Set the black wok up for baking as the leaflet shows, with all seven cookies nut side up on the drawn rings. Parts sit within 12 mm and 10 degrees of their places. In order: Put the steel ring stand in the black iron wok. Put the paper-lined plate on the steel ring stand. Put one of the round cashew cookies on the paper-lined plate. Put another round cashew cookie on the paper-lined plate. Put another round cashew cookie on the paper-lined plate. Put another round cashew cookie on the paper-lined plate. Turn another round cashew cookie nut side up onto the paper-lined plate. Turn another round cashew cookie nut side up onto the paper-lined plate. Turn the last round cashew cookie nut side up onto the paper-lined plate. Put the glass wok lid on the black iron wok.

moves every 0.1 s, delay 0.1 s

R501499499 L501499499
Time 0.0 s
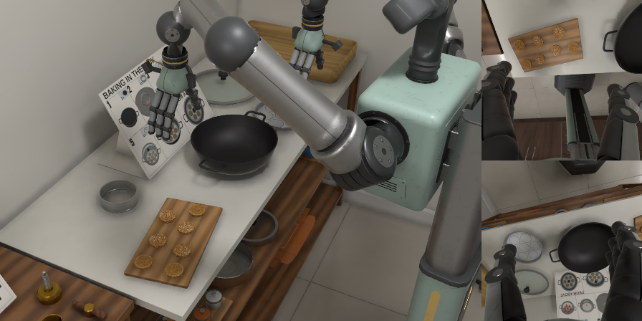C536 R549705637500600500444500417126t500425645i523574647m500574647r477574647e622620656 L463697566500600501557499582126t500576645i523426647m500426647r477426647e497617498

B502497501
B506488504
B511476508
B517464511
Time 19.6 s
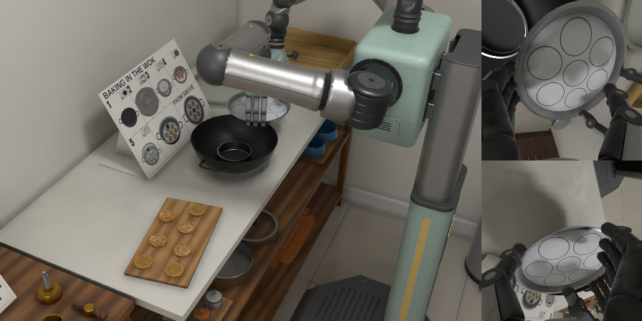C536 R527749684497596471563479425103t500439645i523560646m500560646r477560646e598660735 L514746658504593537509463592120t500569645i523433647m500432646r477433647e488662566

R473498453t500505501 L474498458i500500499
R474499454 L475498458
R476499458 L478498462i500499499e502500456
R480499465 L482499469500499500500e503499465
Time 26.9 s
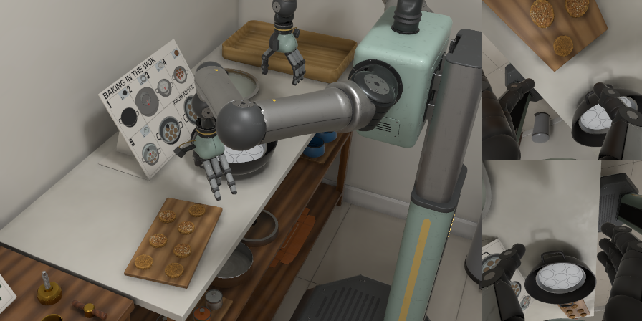C536 R537736697500600495587497450104t500438645i523560646m500560646r477560646e600645731 L478749574498600509446491584081t500554645i523399631m500456646r477397629e501661500

R515495516505495500500 L483517452494487498500t500491500m500505500e509510486
R507497508 L483522453496491499500t500491500m500504500
R503499502501499500500 L484526453497494500500t500491500
L485528455498497500500t500502500m500502500
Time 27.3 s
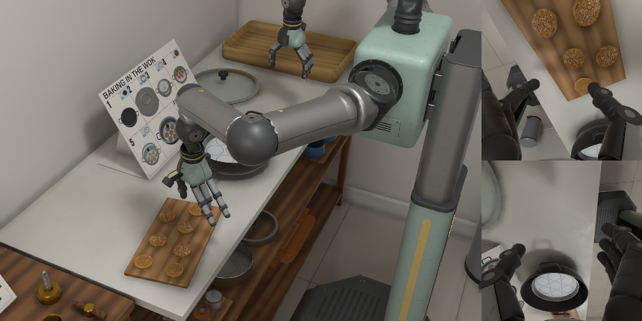C536 R542735704500600500589500455104t500438645i523560646m500560646r477560646e608644733 L470758553500600502432499573066t500545645i523399631m500462647r477397629e506665493

L487528459t500497500i500500499m500510499r500502502
L490522469t500499500i500499498m500501500r500501500
L493516477t500495500m500499500
L497507489t500495500r500500499
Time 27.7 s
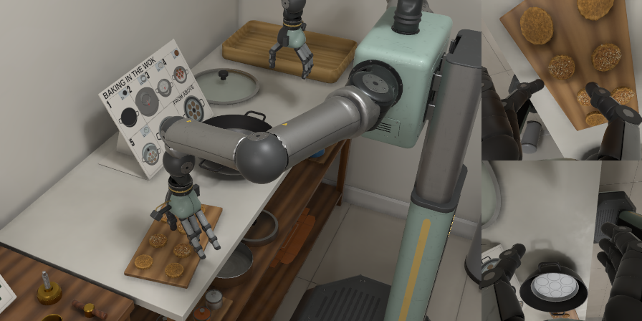C536 R542735703500600500590500456104t500438645i523560646m500560646r477560646e608644733 L464769537500600501431500572058t500543645i523401633m500467646r477399631e511671487

L500501497r500496496
Lr500496496
Li500496496
R501499500
hold
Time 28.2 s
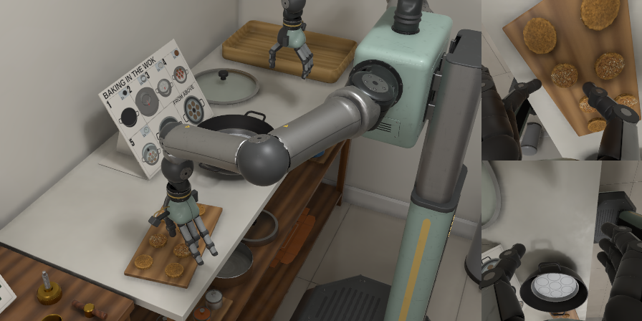C536 R542735703500600500590500456104t500438645i523560646m500560646r477560646e608644733 L463770535500600500431500572057t500539645i523402633m500464646r477402633e512672486

L501499501
Li500496496r500496496
L501499501
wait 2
L501500500i500496496r500496496
L501510501
L500519502
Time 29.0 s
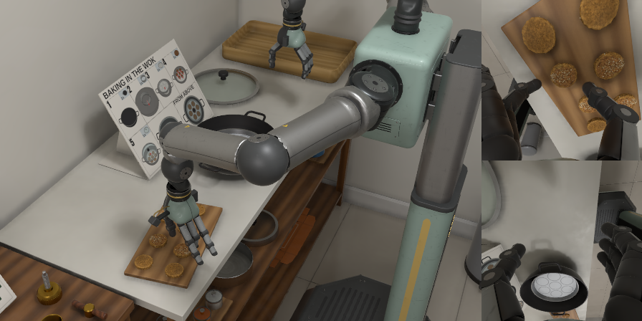C536 R542735703500600500590500456104t500438645i523560646m500560646r477560646e608644733 L463771535500600500431500572057t500539645i523402634m500464646r477402633e512672486

L500520502r500493494
L501515501i500496496
L501508500r500496496
hold
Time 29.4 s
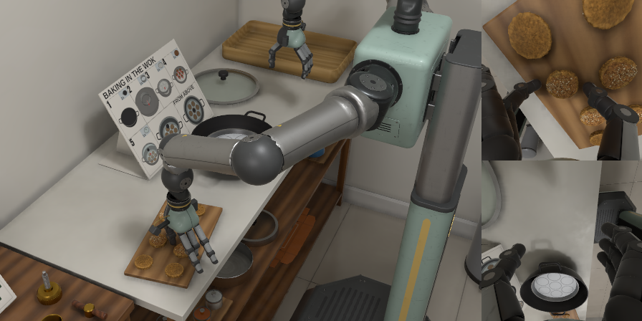C536 R542735703500600500590500456104t500438645i523560646m500560646r477560646e608644733 L463779536500600500431500572057t500538645i523403634m500464646r477398629e509673488

hold
Li500496497r500496497
Lt500498500i500494495m500502500r500496497
Lt500495500m500505500
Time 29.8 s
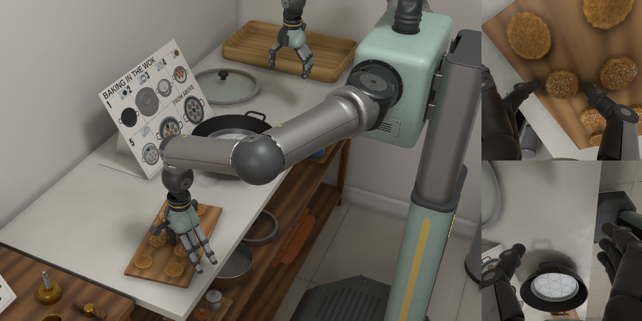C536 R542735703500600500590500456104t500438645i523560646m500560646r477560646e608644733 L463779536500600500431500572057t500538645i523402634m500464646r477399631e509673488

Lt500491500m500509500
Lt500488500m500512500
Lt500497500i500501500m500504500r500500499
Lt500494499i500503503m500506499r500502502
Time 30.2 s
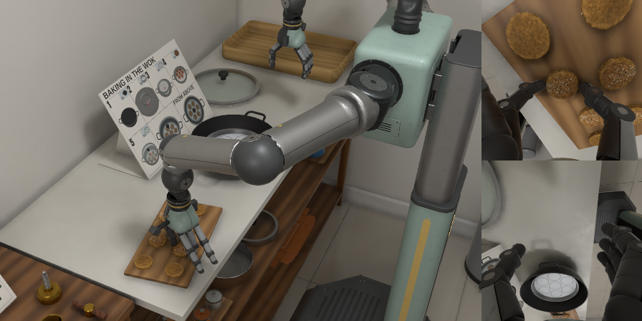C536 R542735703500600500590500456104t500438645i523560646m500560646r477560646e608644733 L463779536500600501431499572043t500532645i523397629m500472646r477399630e509673488

L502499499i500505504m500505499r500504503
L502491499t500494499i500506505m500507499r500504503
L502480502i500506505r500504503
L503471515499502500500i500506505r500505504
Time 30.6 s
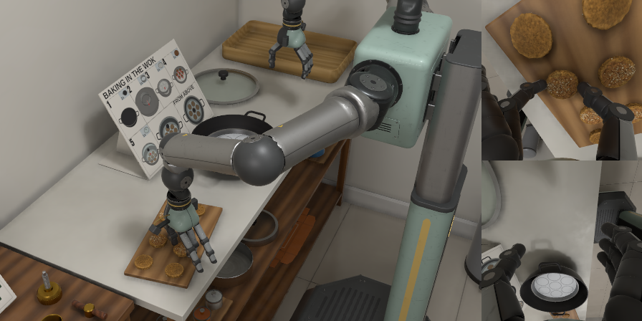C536 R542735703500600500590500456104t500438645i523560646m500560646r477560646e608644733 L463776536500600500431500572041t500531645i523403634m500472646r477404635e510673488

L506467529499503499500i500506504r500506504
L507466538499504499500i500503502r500504503
L508466542499504500500
L509469544499504500500i500502501r500502501e481480527
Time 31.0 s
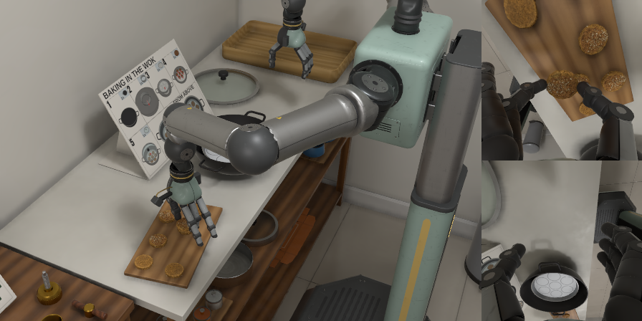C536 R542735703500600500590500456104t500438645i523560646m500560646r477560646e608644733 L465765546501600499434501575041t500530645i523409638m500472647r477409638e507669491

L510474545500503499500r500501500e480476533
L509479548500503499500e479478538
L509485549499504499500i500503502r500502501e480477542
L510491551500504499500e481480547
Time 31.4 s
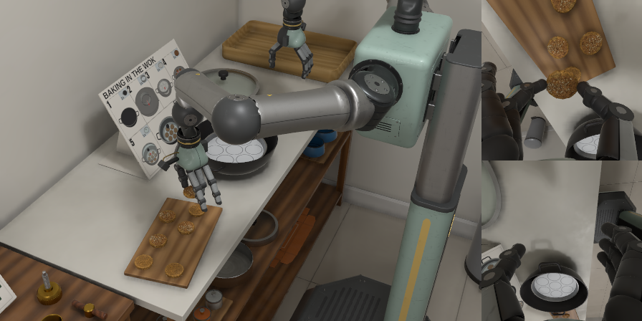C536 R542735703500600500590500456104t500438645i523560646m500560646r477560646e608644733 L469752569501600498438502579041t500530645i523411639m500472647r477410639e499660504

L510495551500503500500e483487546
L510498551500504500500e484494549
L510499551500504500500e487496549
L510500552500503499500e489498551
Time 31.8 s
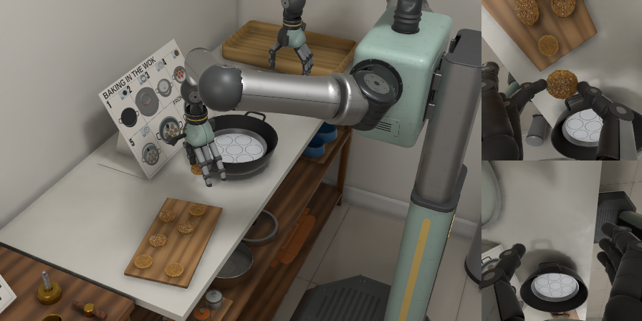C536 R542735704500600500590500456104t500438645i523560646m500560646r477560646e608643733 L473751591501600497443503582041t500530645i523413641m500472647r477412640e492653524

L509499552500503499500e492499550
L510499551500504500500e495500551
L510499551500504500500e499499551
L510500551500503500500e505492554
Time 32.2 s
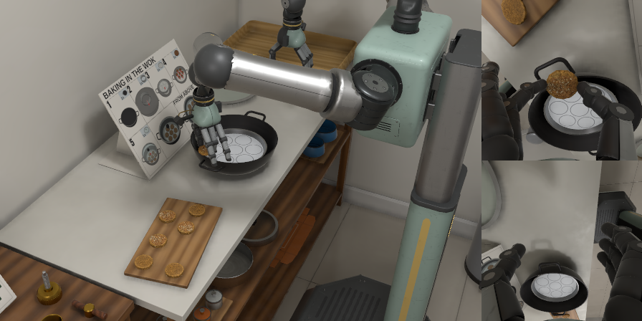C536 R542735704500600500590500456104t500438645i523560646m500560646r477560646e608643733 L477751614502600496448505585041t500530645i523413641m500472647r477412640e488653546

L510500550500503500500e508494554
L509504548500504500500e509503551
L508512542500503500500
L505518526
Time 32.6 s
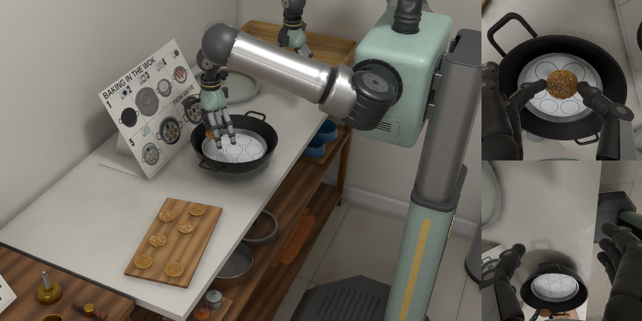C536 R542735704500600500590500456104t500438645i523560646m500560646r477560646e608644733 L481753636502600495452506588041t500530645i523413641m500472647r477412640e491651569

L503520510501501500500
L501513500
hold
hold
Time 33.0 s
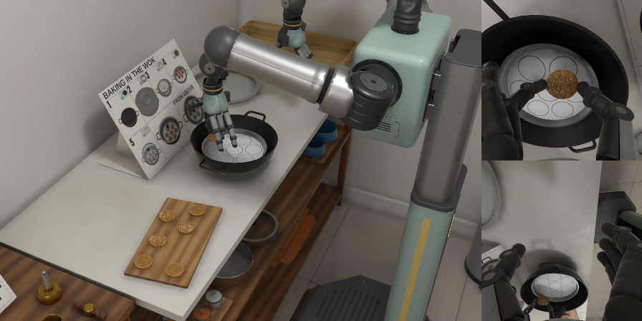C536 R542735704500600500590500456104t500438645i523560646m500560646r477560646e608644733 L482759641503600495453506588041t500530645i523413641m500472647r477412640e492656578

hold
hold
L500500499
L500504499
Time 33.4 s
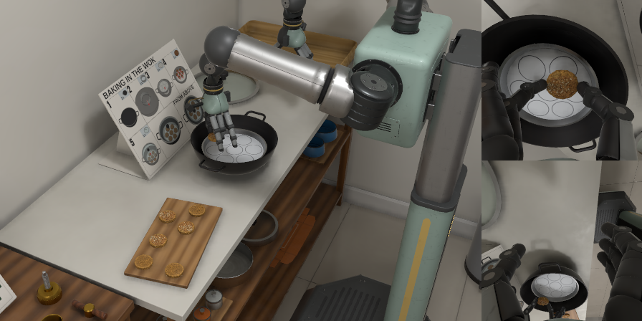C536 R542735704500600500590500456104t500438645i523560646m500560646r477560646e608644733 L482759641502600495453505588041t500530645i523413641m500472647r477412640e492656577

L500512498
L500517498
L500518499
L500516499
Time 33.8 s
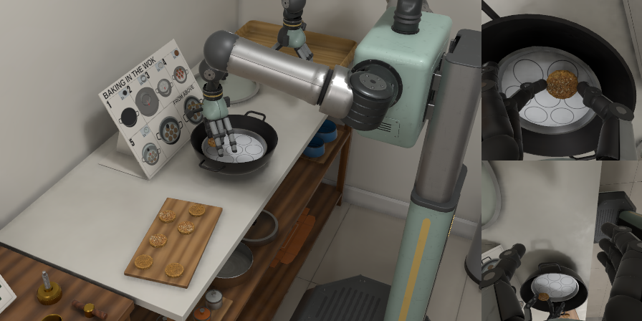C536 R542735704500600500590500456104t500438645i523560646m500560646r477560646e608644733 L482765641503600495453505588041t500530645i523413641m500472647r477412640e492659578

L501513499
L501508499
hold
hold
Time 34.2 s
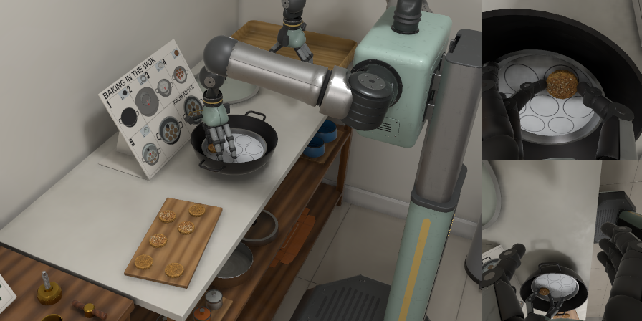C536 R542735704500600500590500456104t500438645i523560646m500560646r477560646e608644733 L482770642502600495453505588041t500530645i523413641m500472647r477412640e492663579

Lt500497500m500506499
Lt500499500m500502500
Lt500501500m500499500
hold
Lt500501500m500499500
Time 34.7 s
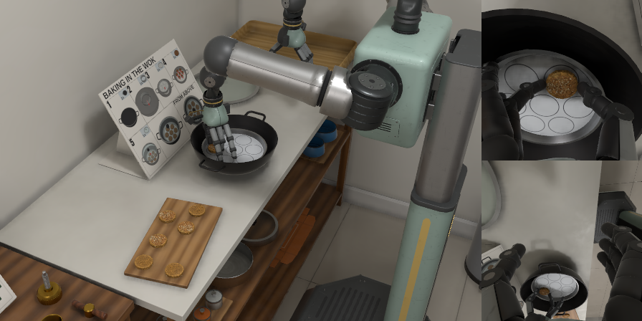C536 R542735704500600500590500456104t500438645i523560646m500560646r477560646e608644733 L482770641502600495453505588043t500531645i523413641m500471647r477412640e492663579

Lt500502500m500499500
Lt500504500m500497500
Lt500506500m500497500
hold
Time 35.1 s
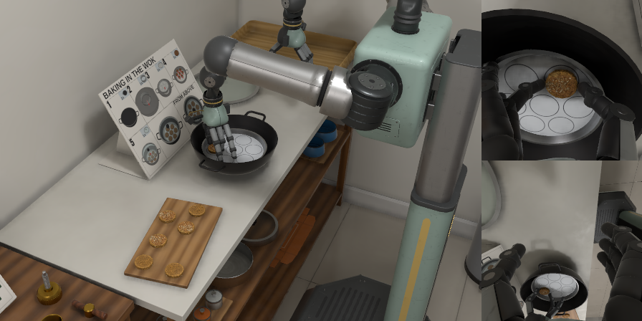C536 R542735704500600500590500456104t500438645i523560646m500560646r477560646e608644733 L482770641502600495453505588046t500533645i523413641m500469647r477412640e492663579

Lt500505500
L501498498
L501488498
L500475498t500499500i500496497m500499500r500496497
L499461495500498500500t500498500i500490493r500491494
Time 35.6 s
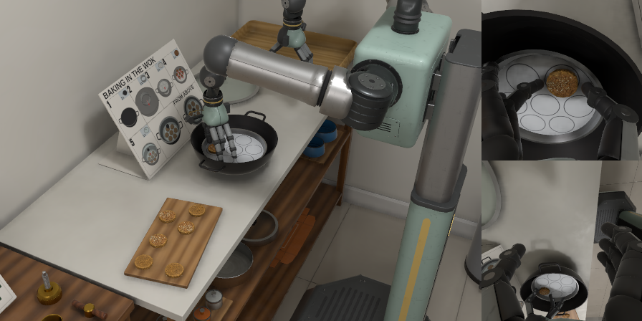C536 R542735704500600500590500456104t500438645i523560646m500560646r477560646e608644733 L482768641502600495453505588053t500537645i523413641m500467647r477412640e492662579

L498455488500495500500i500488491r500489492
L495466471501488501500i500489492r500490493e496479469
L492483455501481501500i500493494r500493494
L489494446501478501500t500499500i500496496
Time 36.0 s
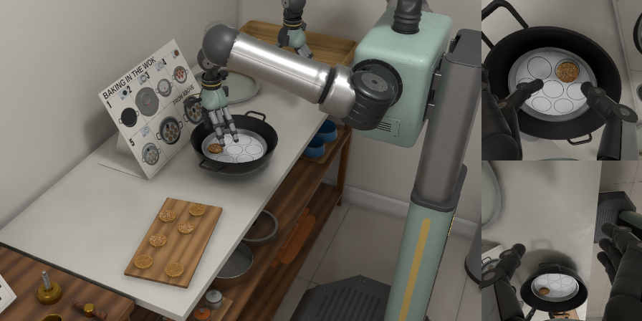C536 R542735704500600500590500456104t500438645i523560646m500560646r477560646e608644733 L481752636502600496445504583052t500536645i523402633m500467647r477402633e491652570

L489498444501477501500i500498498
L490499445500477501500r500496496
L490499446500477501500r500496496
L490500447501477501500r500496496e505504451
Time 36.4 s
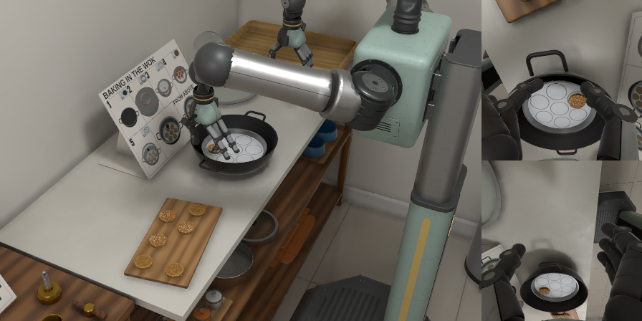C536 R542735703500600500590500456104t500438645i523560646m500560646r477560646e608644733 L475751612501600498420502560052t500536645i523398629m500467647r477402633e488653545

L490503446501478501500r500496496
L490506446500481501500r500496496
L490512447500485500500r500496496
L491517451500490500500
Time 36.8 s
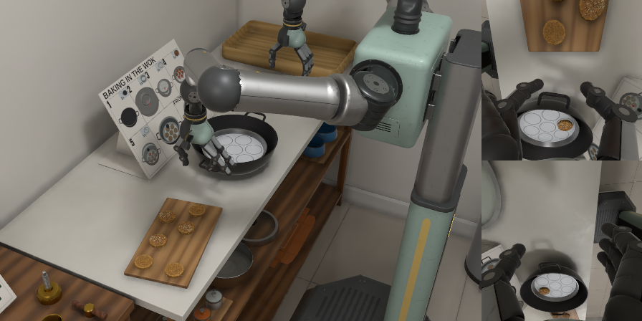C536 R542735704500600500590500456104t500438645i523560646m500560646r477560646e608644733 L471752589500600500405500531052t500536645i523398629m500467647r477402633e491656523

L492523451500493500500e512514466
L492526456500496501500e511513473
L492528460r500496496
L495524467
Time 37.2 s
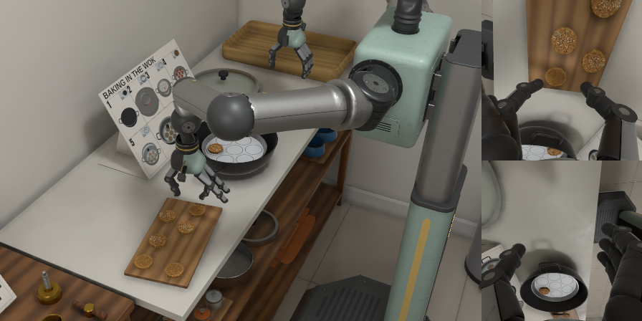C536 R542735703500600500590500456104t500438645i523560646m500560646r477560646e608644733 L466762568500600500402500520052t500536645i523398629m500467647r477402633e497662507

L497517476
L498508488
L500502496r500496496
hold
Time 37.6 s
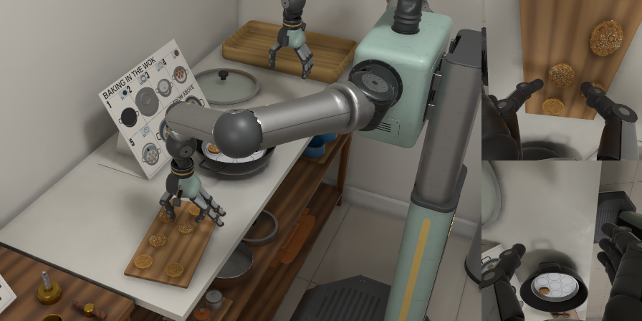C536 R542735703500600500590500456104t500438645i523560646m500560646r477560646e608644733 L464770557500600500402500520052t500536645i523398629m500467647r477403634e500666501

hold
L502510502t500501500m500498500
L503520503t500503500m500497500r500496497e494512508
L502520501e495515507
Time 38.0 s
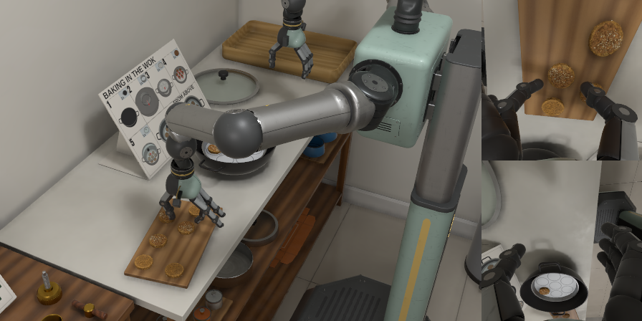C536 R542735703500600500590500456104t500438645i523560646m500560646r477560646e608644733 L464772558500600500402500520052t500536645i523398629m500466647r477403634e499667501

L502515501500500500500t500502500
L502508501r500496496
L501502500
Lr500496497
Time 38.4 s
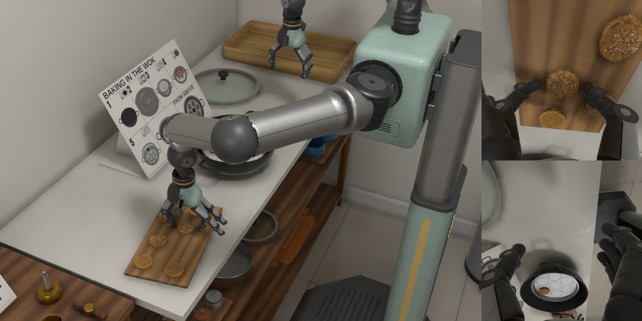C536 R542735703500600500590500456104t500438645i523560646m500560646r477560646e608644733 L464779558500600500402500520056t500538645i523398629m500464646r477400632e498671503

hold
L501501499500500500500t500498500m500501500r500497497
Lt500495500m500505500
Lt500491500m500509500
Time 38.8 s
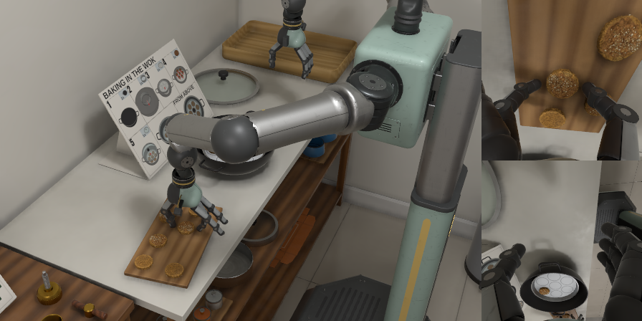C536 R542735703500600500590500456104t500438645i523560646m500560646r477560646e608644733 L464779558500600500402500520056t500537645i523398629m500464646r477398630e498671503

Lt500489500m500512500
Lt500497500i500501501m500504500r500500501
Lt500494499i500504504m500507499r500505504
L502500499i500506505r500506505
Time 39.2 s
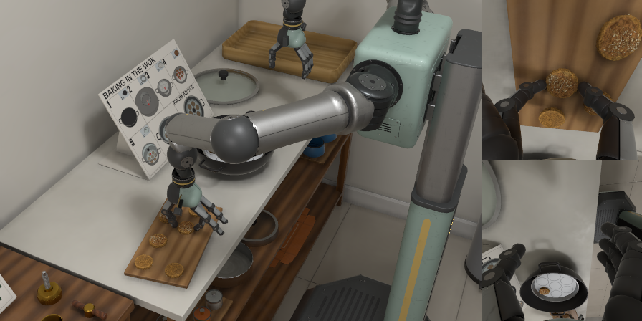C536 R542735703500600500590500456104t500438645i523560646m500560646r477560646e608644733 L464779558500600500402500520043t500531645i523398629m500471647r477397629e498671503

L502491499t500494499i500506505m500507499r500507505
L502480502i500506505m500506499r500502502
L506470514500498500500i500506505
L511465527500497499500
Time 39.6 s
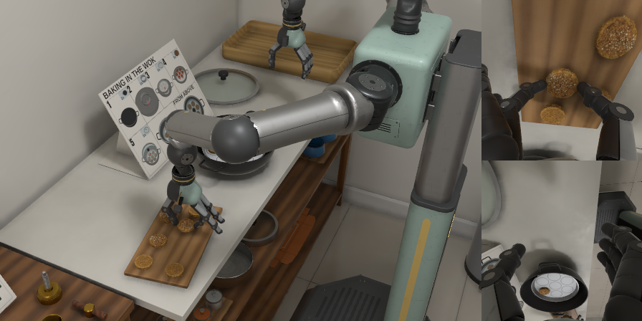C536 R542735703500600500590500456104t500438645i523560646m500560646r477560646e608644733 L464775558500600500402500520041t500530645i523404635m500472646r477408638e499670502

L514462536500497499500i500501501m500507499r500499499
L515464540499497499500e488480526
L516470542499497499500e487476533
L517475544500497499500e488475538
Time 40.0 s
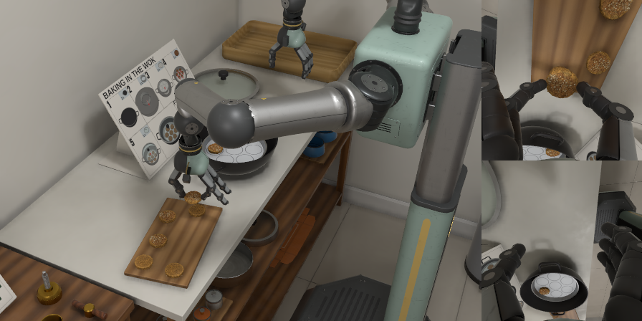C536 R542735703500600500590500456104t500438645i523560646m500560646r477560646e608644733 L469761570501600500401501516041t500530645i523408638m500472647r477408638e496663509

L517481547500497499500e488482540
L518487549500497498500e488489542
L519494551500497498500e489490547
L519498551500497499500e492489551
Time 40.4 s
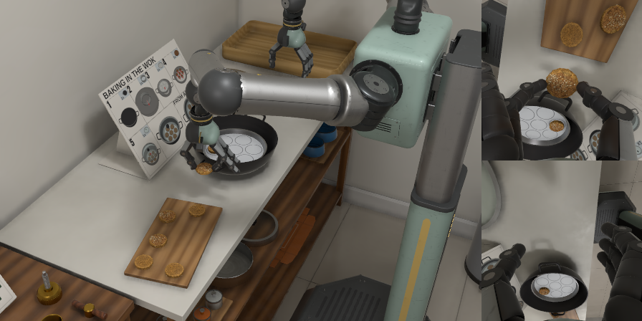C536 R542735703500600500590500456104t500438645i523560646m500560646r477560646e608644733 L477751593503600499401503510041t500530645i523407637m500472647r477410639e491655526

L519499550500497499500e495492550
L519500549501497499500e497499548
L519504549501497499500e498505548
L517511542e499511542
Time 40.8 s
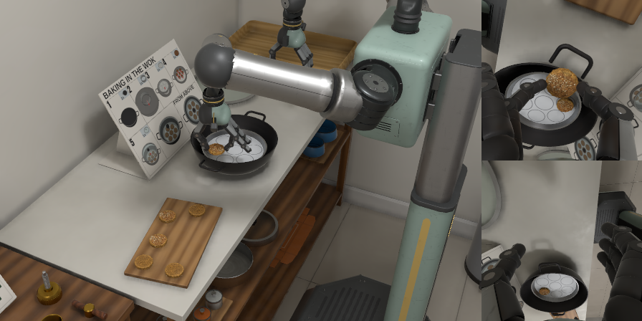C536 R542735704500600500590500456104t500438645i523560646m500560646r477560646e608644733 L485751616505600499400505506041t500530645i523407637m500472647r477410639e488652547

L511518528501499500500e499514530
L504521511e499514517
L501514501
hold
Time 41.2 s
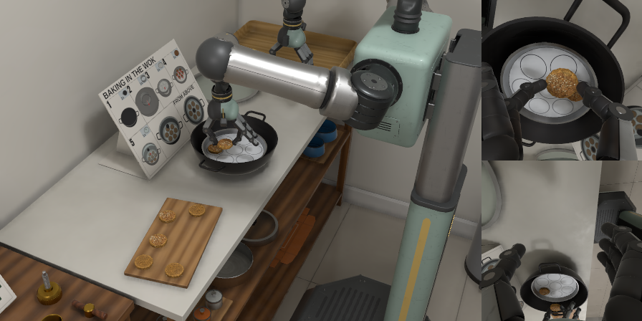C536 R542735704500600500590500456104t500438645i523560646m500560646r477560646e608644733 L490758629505600499400505503041t500530645i523407637m500472647r477410639e488656561

L501499498
hold
hold
hold
